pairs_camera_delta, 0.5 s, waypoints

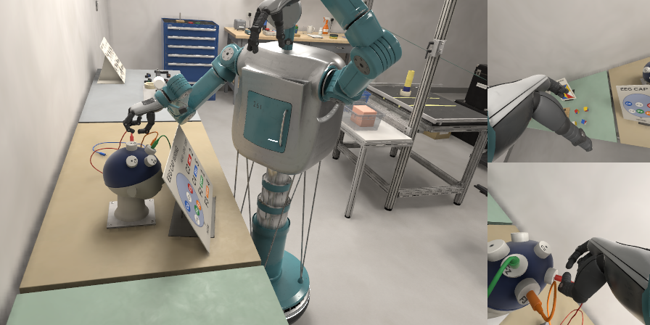R -372 -98 1279, -38 86 34, -81 -14 -57, 4, tips 17 33 106, 20 58 109, 7 45 63. L 58 -288 917, -8 89 45, 65 -29 70, 96, tips 15 12 123, 21 -106 124, 4 -106 125. Base. Camera 793, 8 -89 -45

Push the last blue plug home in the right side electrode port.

R: position x=+8 y=-32 z=-5 rotation rx=+0.2 ry=+0.1 rz=-0.1 grip=+13 thumb thumb_x=-1 thumb_y=-9 thumb_z=+0 index index_x=-3 index_y=+11 index_z=-1 middle middle_x=+0 middle_y=-2 middle_z=+11 | L: position x=+0 y=+0 z=+0 | base forward=+0 left=+0 turn_left=+0.0
